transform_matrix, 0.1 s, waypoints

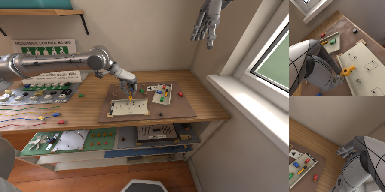R 537 -166 337, 0 0 -100, 100 0 0, 104, tips 9 -10 133, 25 112 135, 7 113 135, -11 113 131. L 540 112 69, 0 1 -100, -15 99 1, 0, tips 17 -40 133, 18 -60 134, 7 -48 68, -11 -47 60. Camera 138 6 415, 75 5 -66, 7 -100 0
right matrix: 0.000 1.000 -0.002 0.537 1.000 0.000 -0.001 -0.166 -0.001 -0.002 -1.000 0.337; gripper: 0.104; thumb: 0.009 -0.010 0.133; index: 0.025 0.112 0.135; middle: 0.007 0.113 0.135; ring: -0.011 0.113 0.131
left matrix: -0.988 -0.151 0.005 0.540 -0.151 0.988 0.008 0.112 -0.006 0.007 -1.000 0.069; gripper: 0.000; thumb: 0.017 -0.040 0.133; index: 0.018 -0.060 0.134; middle: 0.007 -0.048 0.068; ring: -0.011 -0.047 0.060

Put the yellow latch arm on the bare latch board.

right matrix: 0.000 1.000 -0.001 0.537 1.000 0.000 -0.001 -0.166 -0.001 -0.001 -1.000 0.337
left matrix: -0.962 0.272 -0.002 0.531 0.272 0.962 0.003 0.111 0.002 0.002 -1.000 0.069; thumb: 0.016 -0.054 0.128; index: 0.020 -0.048 0.129; middle: 0.007 -0.047 0.069
